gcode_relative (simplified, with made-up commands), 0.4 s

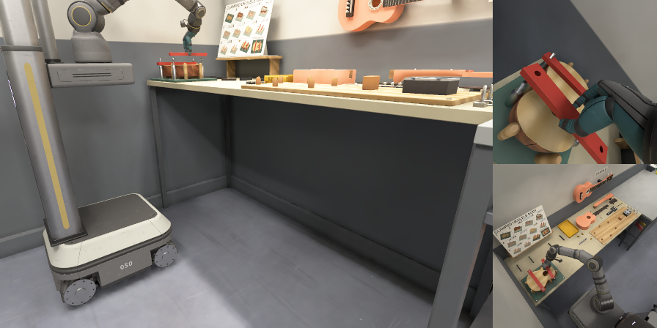R 541 126 939, 1 1 -100, 6 100 1, 12, tips 16 22 104, 12 56 105, 6 37 53. Base. Camera -229 -1298 877, 59 74 -32, 78 -63 -1

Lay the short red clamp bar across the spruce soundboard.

G91 G1 X0.0 Y0.0 Z0.0 A0.0 B0.0 C1.5 S0.0
